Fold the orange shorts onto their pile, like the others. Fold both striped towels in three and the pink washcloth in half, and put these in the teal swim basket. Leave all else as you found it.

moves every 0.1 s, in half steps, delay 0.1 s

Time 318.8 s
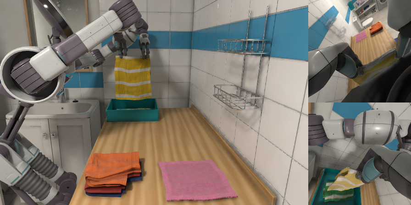C515 R441519655509599511527487595000t521539653i526559653m505557653e467464515 L482522660503600506468496594001t521457654i530436655m507435655e384526691

R490514540502500500500 L490514542i495519492
R490516538504500500500 L490518536502500502500
R492522534 L492524534502500502500i493516493
R491528532 L495528530504500502500t505470489i492513494
R493532528 L495532528504500502500m501511494
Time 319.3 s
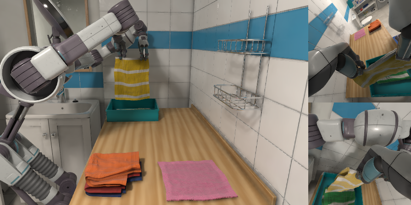C515 R438523666508599512527486595000t521539653i526559653m505557653e464467524 L479526670502600507467494594000t519456654i537442654m506435655e380527692

R493536526 L493534526
R495536524502500502500e507534524 L495536524502500502500i497517492
R495536522e515548525 L495534522t507470489
R497534520e513544523 L497534518
R499532518 L497530518
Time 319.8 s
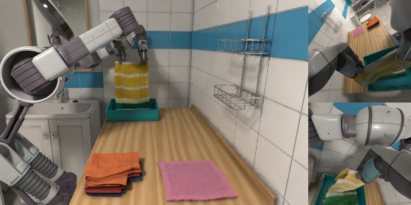C515 R436531672508599513527485595000t521539653i526559653m505557653e464474531 L478534677501600509467491594000t518455654i531438655m505435655e377530693

R495526514 L497526514502500502500
R493524512 L497522512
L500514506
hold
hold
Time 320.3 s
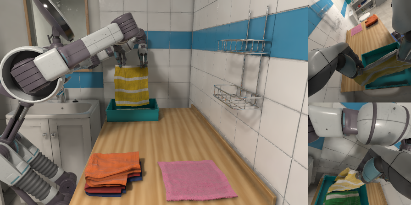C515 R436538676508599513527485595000t521539653i526559653m505557653e465479535 L477541680500599510467490594000t518455654i531438655m505435655e374532694

hold
R500500500
hold
hold
hold
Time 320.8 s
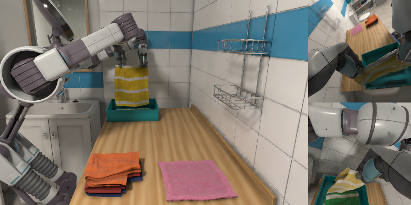C515 R436538676508599513527485595000t521539653i526559653m505557653e465479535 L477541680500599510467490594000t518455654i531438655m505435655e375532694

R500500500
hold
hold
hold
hold
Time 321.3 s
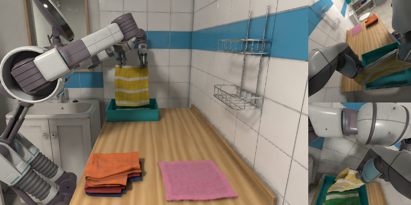C515 R436538676508599513527485595000t521539653i526559653m505557653e465479535 L477541680500599510467490594000t518455654i531438655m505435655e375532694

hold
hold
hold
hold
hold
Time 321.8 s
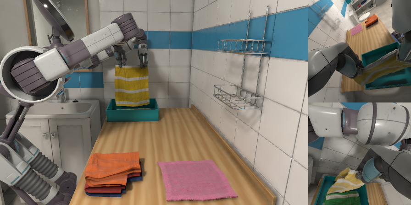C515 R436538676508599513527485595000t521539653i526559653m505557653e465479535 L477541680500599510467490594000t518455654i531438655m505435655e375532694

hold
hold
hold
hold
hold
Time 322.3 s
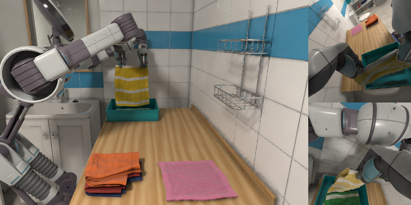C515 R436538676508599513527485595000t521539653i526559653m505557653e465479535 L477541680500599510467490594000t518455654i531438655m505435655e375532694

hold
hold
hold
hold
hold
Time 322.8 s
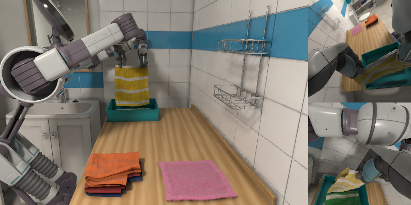C515 R436538676508599513527485595000t521539653i526559653m505557653e465479535 L477541680500599510467490594000t518455654i531438655m505435655e375532694

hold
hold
R500510496500500502500 L500510496498500500500
R500522492 L500520490
R503530488498500504500 L503528486496500500500
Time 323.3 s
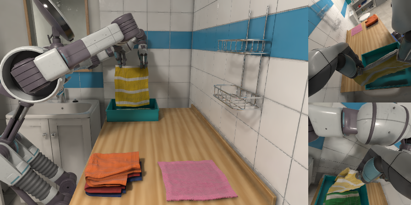C515 R436539675507599513527485595000t521539653i526559653m505557653e465479535 L477542680500600509467491594000t518455654i531438655m505435655e374532694

R503530486 L505528484
R505532482498500504500 L505530482496500500500
R503534480498500502500 L503532478
R501534474498500502500e523528487 L503534474496500500500
R501534472498500502500e531544485 L503534470
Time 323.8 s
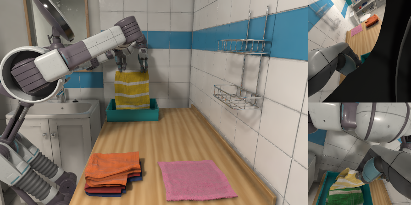C515 R437547671505599512527487595000t521539653i526559653m505557653e468482532 L478550675500600507467493594000t518455654i531438655m505435655e372534694

R505536468496500502500e531542481 L505534468
R506536466496500502500 L506536464
R506536460 L506536462498500502500
R506534458498500502500 L504536460
R504534456496500502500e527532471 L506534456496500500500e500506500
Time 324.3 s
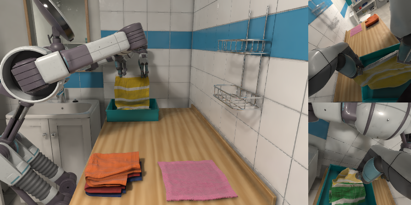C515 R438556662504599510527489596000t521539653i526559653m505557653e475490527 L479559666499600506467494594000t518455654i531438655m505435655e371537694

R506534456496500502500e533552471 L506536456e494504502
R506538454496500502500e531550469 L506536456
R508536456496500502500e523526467 L508536456498500500500
R504536456496500502500e519518469 L506534456
R504536458496500502500e523540471 L504536458498500500500
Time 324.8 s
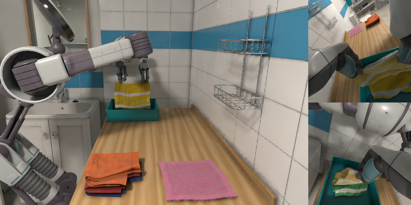C515 R439565651502600507527492596000t521539653i526559653m505557653e482499519 L481568655499600504467496594000t518455654i531438655m505435655e370539694

R504536458496500502500e525558473 L506536458496500500500
R506536458496502502500e523548469 L508536458
R506534460496500502500 L506536460
R506532460496500502500 L506530462498500498500
R504530462496500502500 L504530462
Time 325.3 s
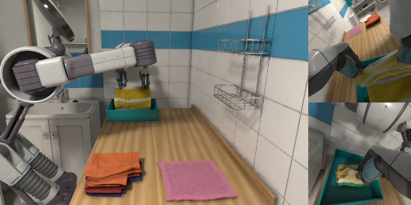C515 R441574641501600505528495596000t521539653i526559653m505557653e487509511 L482576644499600502467497594000t518455654i531438655m505435655e372542694

R504530464 L504530462
R506528466496500500500 L506528464498500498500
R504528466 L506526466
R503524470496500502500 L505524470498500500500
R501522472496500502500 L503522472498500500500
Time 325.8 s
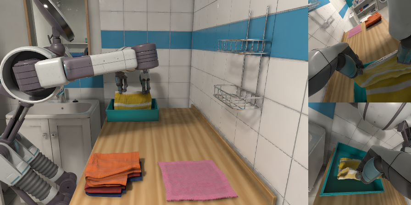C515 R442581632501600502528498596000t521539653i526559653m505557653e490512505 L483584635500600501467499594000t518455654i531438655m505435655e373545693

R503518476 L503520476
R503516478 L503516480
L501510488
R500504494 L500504494
hold
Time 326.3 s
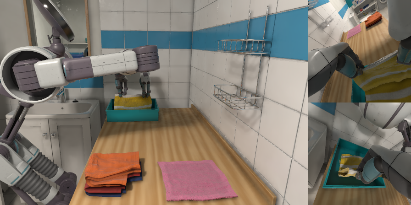C515 R442585627500600501528499596000t521539653i526559653m505557653e491514500 L483587630500600500467500594000t518455654i531438655m505435655e375547692

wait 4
L502500500
hold
hold
hold
R498502506498500500500 L500502506
R497504514 L497504514498500500500
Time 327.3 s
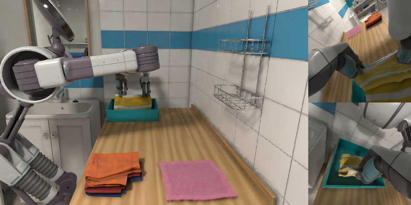C515 R442585627500600501528499596000t521539653i526559653m505557653e491514500 L484588630500600500467500594000t518455654i531438655m505435655e375547692

R497508522 L495508524
R499512526498500502500 L495510530
R499514530498498502500 L497512532
R499514532498498500500 L496512534498498500500e484492503
R496516534 L494516534
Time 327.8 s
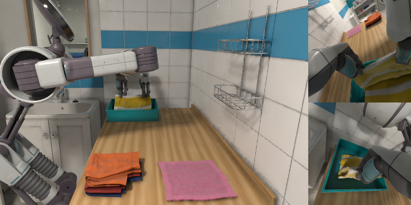C515 R442587632499600499527502596000t521539653i526559653m505557653e490515506 L483589636500600499467501594000t518455654i531438655m505435655e372547693

R494518534498500500500e492534534 L494516538498498498500
R494524536e495562532 L494522538
R496526538498498502500e492576534 L494522542
R496526538498498500500e491574532 L496524540498498500500
R496528538e486560535 L496528542
